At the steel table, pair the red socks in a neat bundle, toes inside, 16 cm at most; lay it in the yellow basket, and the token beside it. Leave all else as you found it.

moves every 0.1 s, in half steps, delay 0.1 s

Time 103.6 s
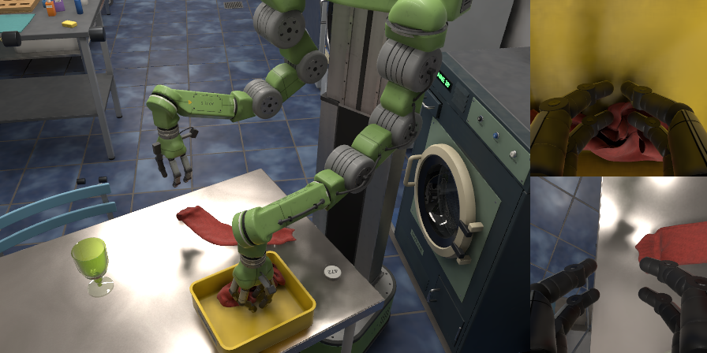C538 R433724538500600500563500422043t518470647i518530647m482530646r482470647e499678574 L493747441499600500412499452003t519508647i518488647m482489647r482518646e553681490

Lt500495500i500505500m500507499r500495500
Lt500495500i500506500m500508499r500499500
Li500507500m500508499r500500499
L506504504i500508499m500507499
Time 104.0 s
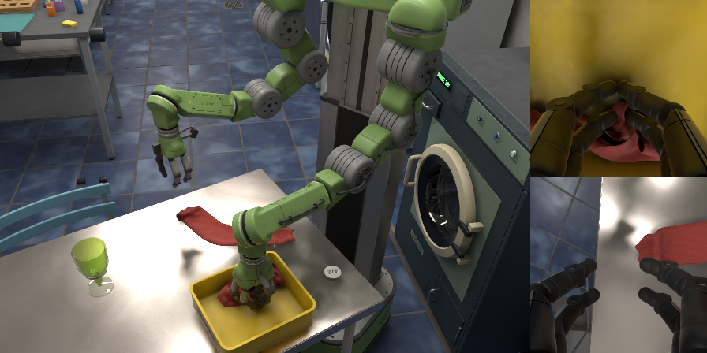C538 R433724538500600500563500422043t518470647i518530647m482530646r482470647e499678574 L493747441499600500412499452000t519504648i518491648m482493648r482516647e553681489

L506488504t500496498i500506498m500504498r500498500
L504466502t500488494i500516492m500514493r500486496
L500438502t500478487i500530481m500526483r500472487
L500420504t500469479i500541469m500537471r500461476
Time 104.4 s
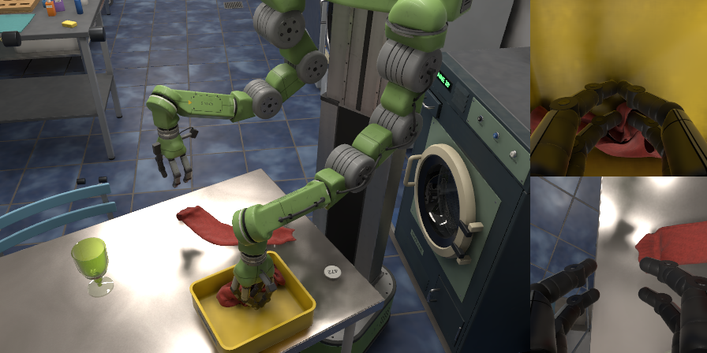C538 R433724537500600500563500422043t518470647i518530647m482530646r482470647e499678574 L493742441500600500412500452000t519503648i518493648m482498647r482515646e553679490

L500414506t500468478i500543467m500539469r500460474
L498414506
L498414506
L496414506
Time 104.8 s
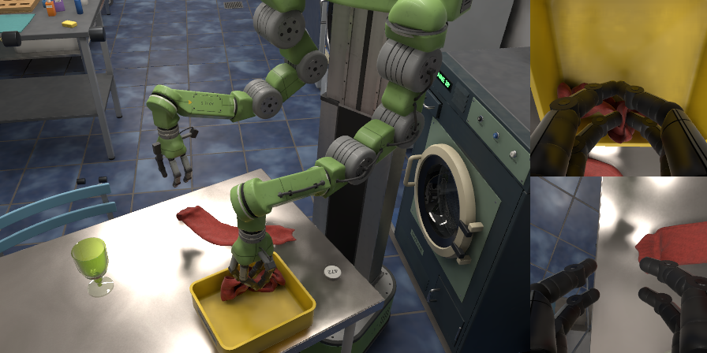C538 R433724538500600500563500422043t518470647i518530647m482530646r482470647e499678574 L493723442500600500412500452000t519502647i518493648m482498646r482514646e553671490

L494408508500500502500
L490402510500500504500
L481400513498500508500
L475402515497500512500
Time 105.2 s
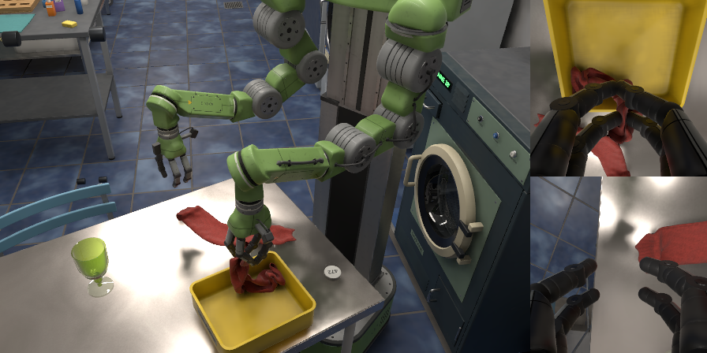C538 R433724537500600500563500422043t518470647i518530647m482530646r482470647e499678574 L490703443497600499412497452000t519502647i518493648m482498646r482514646e551661490

L471404519497500512500
L467406521497500514500
L463412524497500514500
L459416526497500512500
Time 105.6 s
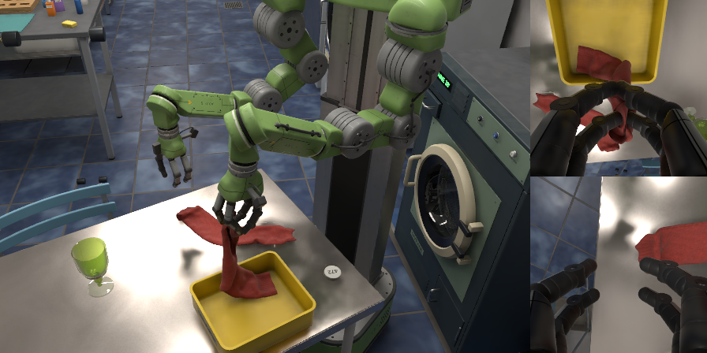C538 R433724538500600500563500422043t518470647i518530647m482530646r482470647e499678574 L483682448487599496413487452000t519502647i518493648m482498646r482514646e548651490

L457426528498500510500
L457438530498500508500
L456446532498500506500
L454450534498500506500
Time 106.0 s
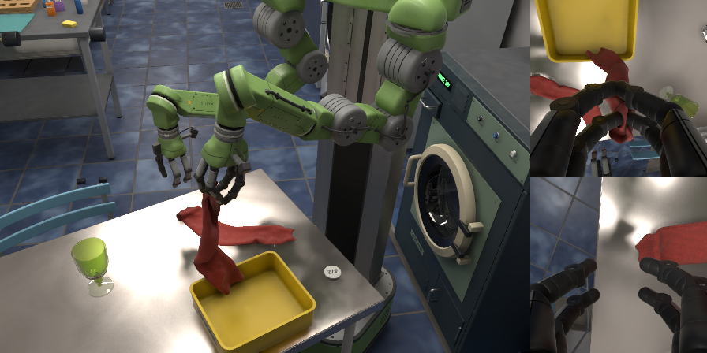C538 R433724538500600500563500422043t518470647i518530647m482530646r482470647e499678574 L472667454481598494414480452000t519502647i518493648m482498646r482514646e541643491

L452456538
L452460540500500504500
L450462542500500506500
L448466542
